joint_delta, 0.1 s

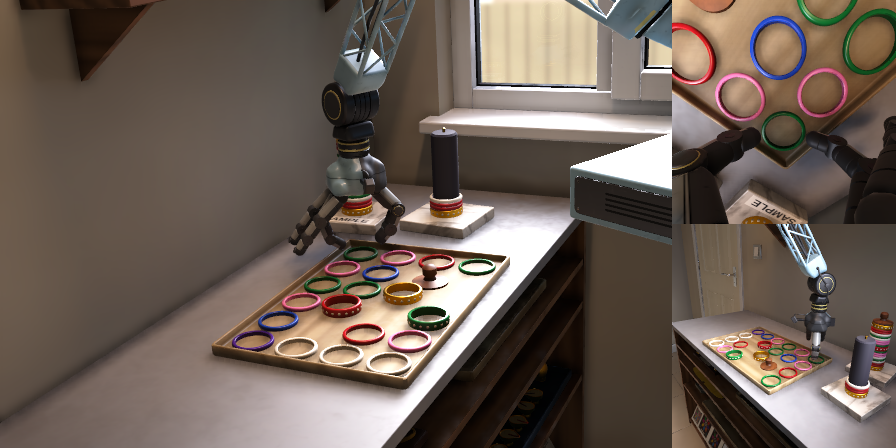R joints -38 49 -21 103 30 34 -67, 674 252 41, 0 0 -100, 42 91 0, 57, tips 0 -42 165, 30 125 157, 0 39 167, -30 124 157. Torso joints 523. Camera -699 1263 671, 78 -54 -33, -59 -80 -8

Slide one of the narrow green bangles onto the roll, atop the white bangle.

R509509510497505488494501t500500500i500500500m500500500r500500500
